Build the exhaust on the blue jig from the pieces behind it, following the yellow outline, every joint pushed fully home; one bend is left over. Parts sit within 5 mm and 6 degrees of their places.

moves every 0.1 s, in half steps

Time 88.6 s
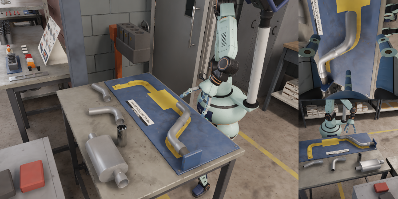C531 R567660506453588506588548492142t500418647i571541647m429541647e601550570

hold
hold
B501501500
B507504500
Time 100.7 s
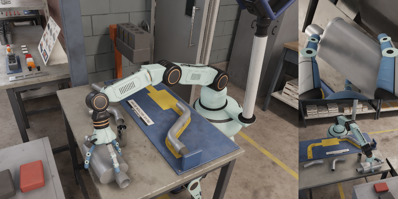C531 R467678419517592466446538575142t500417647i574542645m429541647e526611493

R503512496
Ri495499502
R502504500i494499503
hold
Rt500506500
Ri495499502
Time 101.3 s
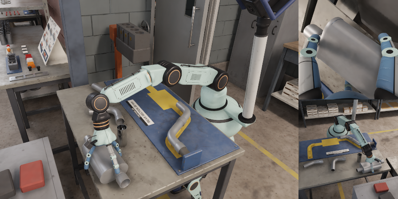C531 R467679418517592466445538575142t500419647i575542645m428541646e526612492

hold
Rt500504500i496499502
hold
Rt500504500
Rt500503501
Rt500511503i479489507m517490505
Rt500524505i461479509m535480507
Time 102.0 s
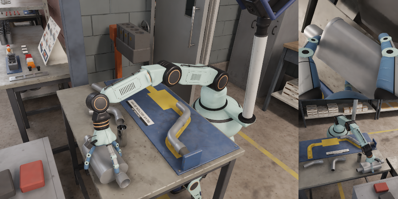C531 R468678418517592465446538575142t500424647i574541645m431540647e526612492

Rt500536503i449472505m548473503
Rt500535502i453477504m543479502
Rt500534502i455483503m540484502
Rt500531502
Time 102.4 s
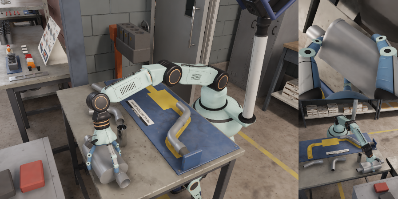C531 R468678418517592465446538575125t500430649i566531648m439530649e526611492

R499512504t500531501
hold
Rt500505503
Rt500502503
Rt500509504
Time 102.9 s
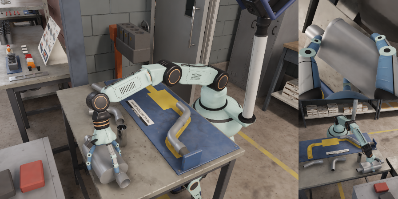C531 R468678418517592465446538575128t500423648i566528648m439526649e526611492

Rt500512505i457489503m539490502
Rm538492501
hold
hold
hold
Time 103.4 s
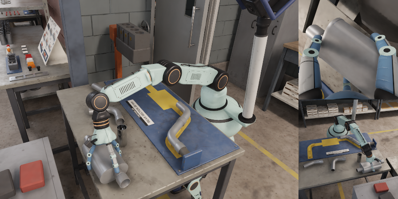C531 R468678418517592464446539574128t500422649i566528648m439526649e526611493

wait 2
Rt500487493
Rt500482490
Rt500480488
Rt500497498i457492503m537494501
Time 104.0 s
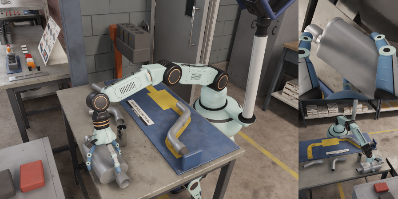C531 R467678418516592466445537575140t500403639i567526648m439525649e526611492

Rt500509505
Rt500512507
hold
hold
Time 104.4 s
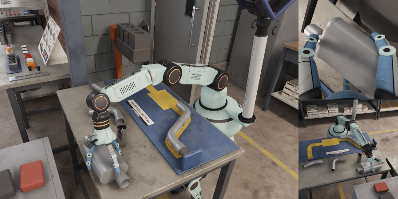C531 R467678418516593466445537575132t500415646i567526648m439525649e526611492

hold
R502506498
R502502498
R502496498
R502490498
R502484498
R502478500
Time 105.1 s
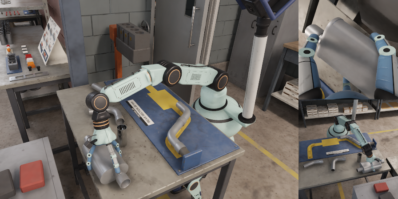C531 R468677418517592466446538575132t500415646i566527649m439525649e526612492

R502474502
R502476502
R500480502
R499476504
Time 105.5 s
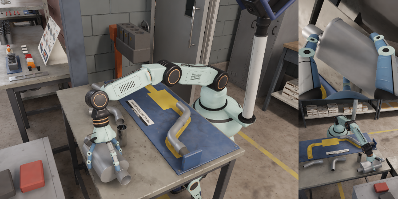C531 R468675418518592465446539575132t500415646i566526649m438525649e526611492

hold
hold
R501492504504498503500
hold
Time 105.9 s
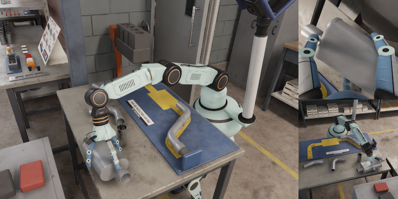C531 R468673418518592465446539575132t500415646i566526649m438525649e526611493

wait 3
R502490502
hold
hold
R501474504
R503458505
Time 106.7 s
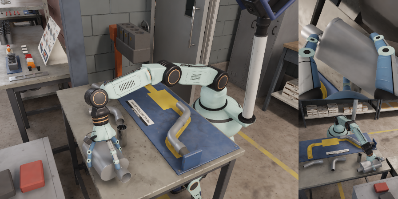C531 R468672418518592465446539574132t500415646i566527649m438525649e526611493

R505442507
R509430509
R516416514
R521412519504502503500
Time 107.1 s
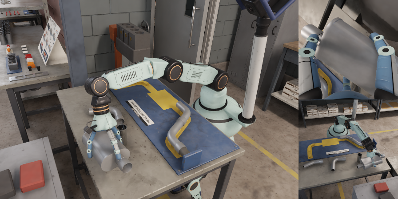C531 R469659420518592465445539574132t500415646i566527649m438526649e527605494

R526416528
R529430539
R532444559
R537456576503500505500
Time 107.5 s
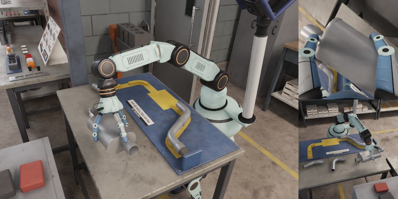C531 R475646428517592465446538575132t500415646i566526649m438525649e534588501

R542468589
R541478591504502503500
R539486593506502503500
R537492594505502505500
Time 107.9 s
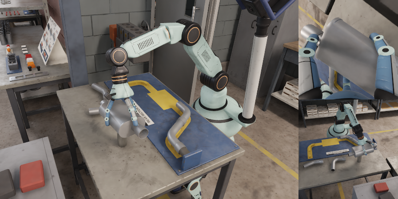C531 R484643447515593465447537576132t500415646i566527649m438526649e547569514

R537494594
R539494595506502503500
R537496592506502503500
R537496592506502503500
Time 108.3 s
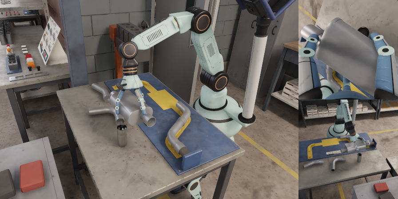C531 R492644467513593465447536577132t500415646i566527649m438525649e558559525

R537496594506502503500
R537496594505502505500
R537498594
R537498592506502503500
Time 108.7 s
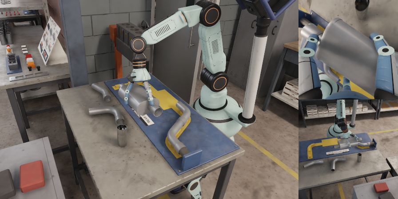C531 R500645488511593466448535578132t500415646i566527649m438526649e570553533

R537498592506502503500
R537498594506502503500
R537498594506502503500
R537498594506502503500
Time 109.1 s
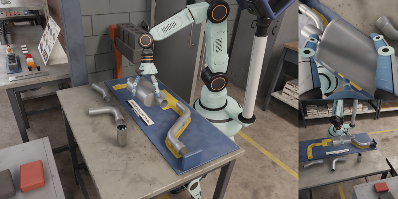C531 R508646508508594466449533579132t500415646i566527649m438526649e581550536

R536498596506502503500
R536498596506502503500
R537498594508502503500
R537498594
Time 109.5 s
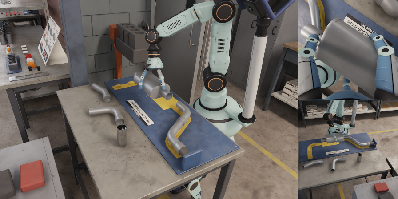C531 R516648528506594466450532581132t500415646i565527649m438526649e588549536

R537500594506502503500
R537502594
R535506592
R533512590506500501500
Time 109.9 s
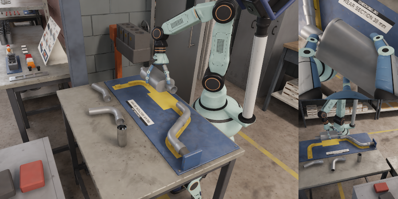C531 R524650548504594467451531581132t500415646i565526649m438526649e589549534

R527520575
R522526558506500501500
R513536534
R508546517
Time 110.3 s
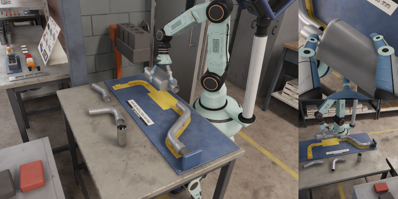C531 R529656560504594467451530582132t500415646i565527649m438526649e583550536

R504550503
R503550492
R506540489
R508526489504502503500
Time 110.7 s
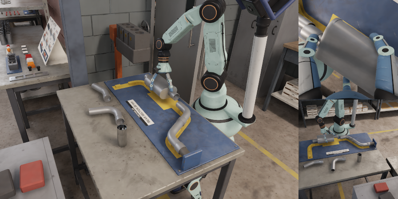C531 R530669559505595468451530582132t500415646i565527649m438526649e577551540

R505508495
R502496498
hold
hold
hold
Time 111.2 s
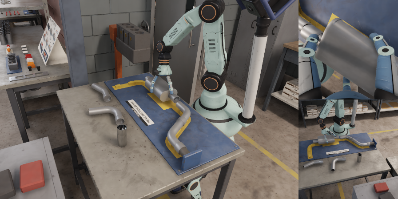C531 R531671558504595468451530582132t500415646i565526650m438526649e576551540

R502494498
R505498497
R505500495
R503500494
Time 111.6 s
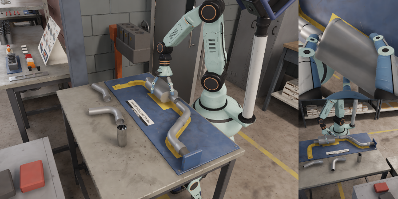C531 R531673557504595468451530582132t500415646i565526650m438526649e576551540

R503500494
R505500495
R505500493504498503500
R505498493
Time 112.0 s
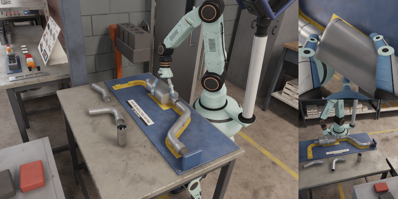C531 R532675555504595468451530582132t500415646i565526650m438526649e576551540

R505498495
R505496495
R505494493
R505494493
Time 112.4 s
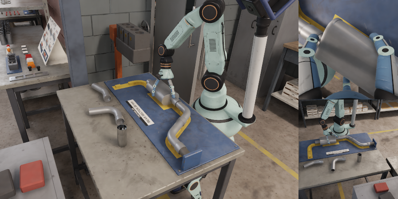C531 R533675554504595468451529582132t500415646i565526650m438526649e577551540

R505494493
R505492491
R506492489t500502501
R505494491t500501500
